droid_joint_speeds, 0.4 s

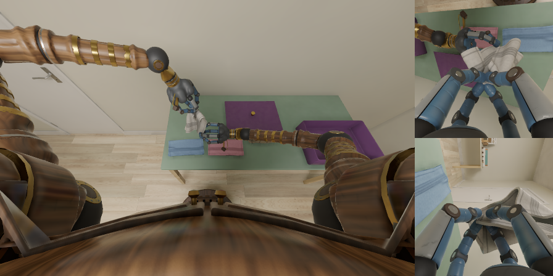R joints 52 59 -130 89 8 39 80, 546 37 1008, 7 100 -7, 71 0 71, 18, tips 0 -19 177, 18 0 176, 0 18 176, -17 0 177. L joints 47 101 -105 122 100 -50 24, 573 71 1220, 0 -38 -93, -71 65 -27, 6, tips 0 14 175, 10 4 174, -2 -12 173, -13 -2 174. Torso joints 561. Base. Head 0 62. Camera 102 0 1786, 46 0 -89, 0 -100 0

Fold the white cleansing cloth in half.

[-0.01, 0.00, 0.01, 0.00, 0.00, -0.01, 0.00, 0.93, 0.000, 0.005, -0.001, -0.007, 0.000, -0.001, 0.000, -0.006, -0.001, 0.007, 0.000, -0.001, 0.00, 0.00, 0.00, 0.00, 0.00, 0.00, 0.00, 1.00, 0.000, 0.000, 0.000, 0.000, 0.000, 0.000, 0.000, 0.000, 0.000, 0.000, 0.000, 0.000, 0.000, 0.000, 0.000, 0.000, 0.00, 0.00]
